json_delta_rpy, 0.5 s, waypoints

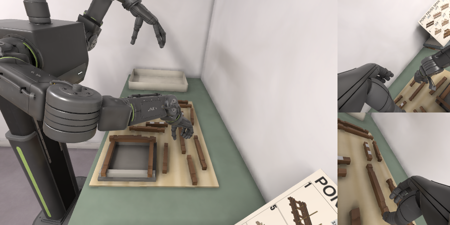R 558 -28 93, -2 1 -100, 73 69 0, 27, tips 12 19 105, 18 59 106, 3 59 105, -10 60 102, -23 61 92. L 411 18 428, 0 0 -100, -100 0 0, 81, tips 13 10 103, 18 -89 104, 3 -90 105, -11 -90 102, -24 -88 86. Base. Camera 557 -619 556, -7 85 -52, 99 13 8

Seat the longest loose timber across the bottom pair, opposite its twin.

{"right": {"position": {"x": 90.6, "y": 9.2, "z": -35.9}, "rotation": {"roll": -0.6, "pitch": -0.9, "yaw": -31.0}, "thumb": {"thumb_x": 0.1, "thumb_y": -0.2, "thumb_z": 0.0}, "index": {"index_x": 0.0, "index_y": 0.3, "index_z": 0.0}, "middle": {"middle_x": 0.0, "middle_y": 0.1, "middle_z": 0.0}, "ring": {"ring_x": 0.0, "ring_y": 0.1, "ring_z": 0.0}, "little": {"little_x": 0.0, "little_y": 0.2, "little_z": 0.0}}, "left": {"position": {"x": 0.1, "y": 0.7, "z": -0.3}, "rotation": {"roll": -0.1, "pitch": 0.0, "yaw": 0.0}}, "base": {"forward": -0.1, "left": 0.0, "turn_left": 0.0}}
